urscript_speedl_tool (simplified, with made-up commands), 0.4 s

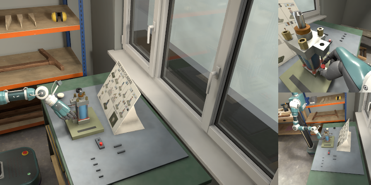R -322 1040 1280, 42 82 39, 66 2 -75, 5, tips 15 31 124, 16 58 126, 7 45 66, -10 42 59, -21 40 54. Base. Camera 1920, 3 56 83, 100 -6 0

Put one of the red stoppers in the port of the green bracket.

speedl(in_tool([-0.004, 0.000, 0.005, 0.00, 0.00, 0.00]), a=5)
rq_move(255)
set_thumb([0.000, 0.000, 0.000])
set_index([0.000, 0.000, 0.000])
set_middle([0.000, 0.000, 0.000])
set_ring([0.000, 0.000, 0.000])
set_little([0.000, 0.000, 0.000])
set_base([0.000, 0.000, 0.000])
